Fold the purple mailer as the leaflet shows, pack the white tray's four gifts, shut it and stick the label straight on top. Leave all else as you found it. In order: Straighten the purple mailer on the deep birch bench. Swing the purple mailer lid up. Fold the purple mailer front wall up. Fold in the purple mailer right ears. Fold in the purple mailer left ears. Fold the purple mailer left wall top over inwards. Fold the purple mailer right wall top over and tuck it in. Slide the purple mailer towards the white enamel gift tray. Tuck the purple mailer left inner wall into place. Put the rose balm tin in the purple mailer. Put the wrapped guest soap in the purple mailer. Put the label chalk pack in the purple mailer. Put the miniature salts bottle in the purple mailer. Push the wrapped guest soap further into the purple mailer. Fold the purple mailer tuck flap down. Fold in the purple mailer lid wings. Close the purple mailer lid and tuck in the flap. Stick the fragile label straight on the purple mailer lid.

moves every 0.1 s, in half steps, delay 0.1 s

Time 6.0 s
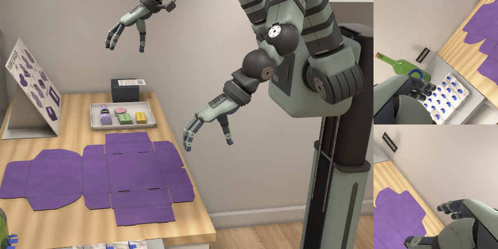C522 R468576586499600500402499479066t533526604i520599600m503611598r486611592e541520641 L520607495500600500598500521080t513510603i518411604m503410605r489410602e568517545

Rt502528487m501509494r499509492
Rt501520488i501506496m500506496r499507493
Rt500514490i501509494m500504498
Rt502509491i501509493m500504498
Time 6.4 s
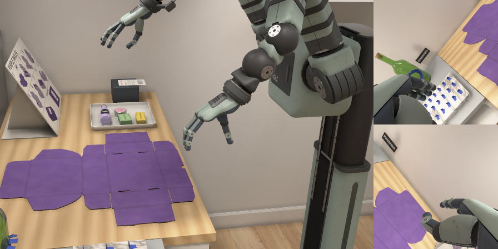C522 R468576586499600500402499479045t536556590i521607595m504621592r485621583e541520642 L520606496500600500598501521080t513510603i518411604m503411605r489410602e568517545

Rt511506490r500501499
Rt513504491i500505496m500504498
Rt513504491m500504497
Rt511504490i500505496m500504496
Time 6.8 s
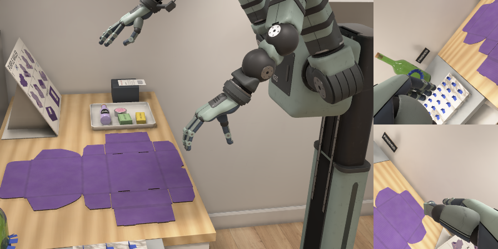C522 R468576586499600500402499479045t549562579i521613590m504626589r485622582e541520642 L520606496500600500598501521080t513510603i518411604m503411605r489410602e568517545

R504498502t507503492i501504495
R503498505i501504495
R503498505t501501497i501505494
hold
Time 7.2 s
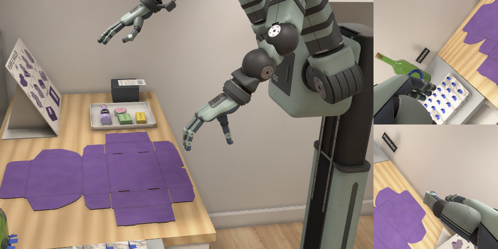C522 R468576586499600500402499479045t555566571i522618584m504628586r485622582e541520642 L520606496500600500598501521080t513510603i518411604m503411605r489410602e568517545

hold
Rt501500500i500501499 Lt511496501i500503501m500503500r500504500
Lt517489501
Lt516478502r500504500
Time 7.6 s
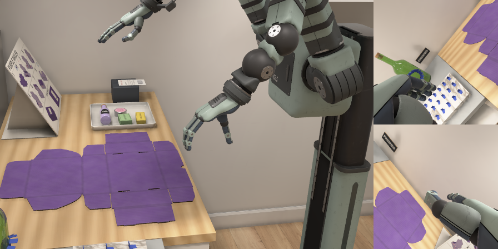C522 R468576586499600500402499479046t556566570i523620581m504628586r485622582e541520642 L520606496500600500598501521078t525504605i518413605m503413605r490414602e568517545

Lt511469501r500502500
Lt507466497
Lt504466492
Lt502467487
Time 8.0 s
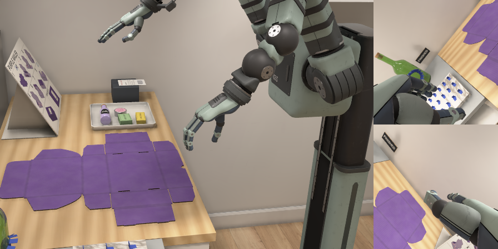C522 R468576586499600500402499479046t556566571i523620581m504628586r485622582e541520642 L520606496500600500598501521043t534469603i518414605m503413605r490415602e568517545

Lt500470483
Lt498473479
Lt497481480
Lt497489485
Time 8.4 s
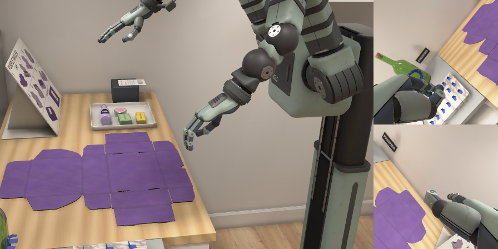C522 R468576586499600500402499479046t556566571i523620581m504628586r485622582e541520642 L520606496500600500598501521008t533435581i518414605m503413605r490415602e568517545

Lt500496491
Lt507498492
Rt499500500 Lt509498493
L502498503t508497493
